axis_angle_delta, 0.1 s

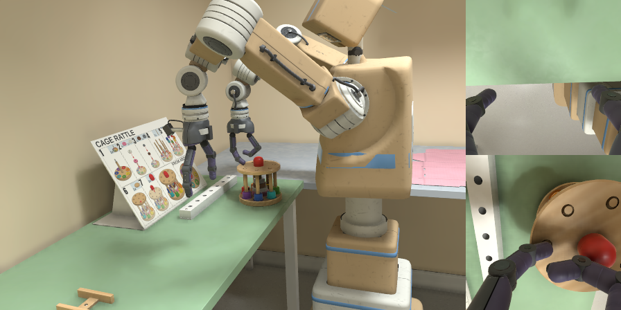R 404 -104 132, 1 0 -100, -100 -1 -1, 0, tips 0 2 144, 0 11 108. L 331 328 201, 0 0 -100, 1 -100 0, 105, tips 0 61 146, 0 -61 147. Base. Camera -120 1154 495, 39 -89 -24, -92 -39 -7

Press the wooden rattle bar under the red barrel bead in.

right position: -0.2 0.0 -0.6; rotation: -0.15 0.93 0.34 0.3; thumb: 0.0 -0.3 0.2; index: 0.0 0.0 0.1
left position: 0.1 0.0 0.0; rotation: 0.86 0.51 0.07 0.1; gripper: 10.6; thumb: 0.0 -0.1 0.1; index: 0.0 0.0 0.0
base: 0.0 0.0 0.0
